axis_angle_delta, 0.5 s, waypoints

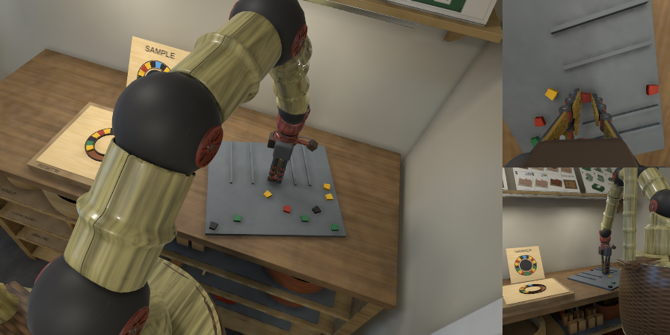R 679 5 917, 0 0 -100, 95 32 0, 21. Base. Camera -10 -185 1768, 60 24 -76, 49 -86 11

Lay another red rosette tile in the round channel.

position: -0.1 0.2 1.1; rotation: 0.32 -0.95 -0.04 0.2; gripper: 1.7
